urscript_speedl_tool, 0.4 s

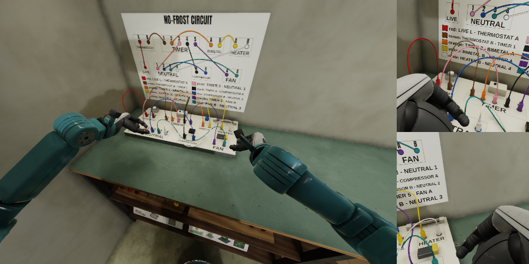R 136 344 322, -45 71 55, 77 0 64, 13, tips 15 27 125, 15 67 126, 6 43 74. L -214 345 410, 64 71 29, 42 0 -91, 14, tips 15 -27 124, 15 -67 125, 6 -44 74. Base. Camera 524, 0 66 75, 100 0 0

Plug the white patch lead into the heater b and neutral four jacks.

speedl(in_tool([0.003, 0.000, -0.004, 0.00, 0.00, 0.00]), a=5) # right
rq_move(220) # right
set_thumb([0.000, 0.000, 0.000]) # right
set_index([0.000, 0.000, 0.000]) # right
set_middle([0.000, 0.000, 0.000]) # right
speedl(in_tool([0.004, 0.001, -0.003, 0.00, 0.00, 0.00]), a=5) # left
rq_move(219) # left
set_thumb([0.000, 0.000, 0.000]) # left
set_index([0.000, 0.000, 0.000]) # left
set_middle([0.000, 0.000, 0.000]) # left
set_base([0.000, 0.000, 0.000])
